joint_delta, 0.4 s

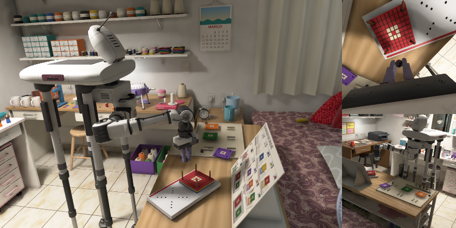R joints 83 97 -79 109 100 -98 67, 649 -216 115, 0 0 -100, -64 -77 0, 18. Torso joints 555. Base. Camera 923 -1232 723, -30 89 -34, 95 30 -5

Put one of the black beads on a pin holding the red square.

R443510482289469484344498 T501 B500500500
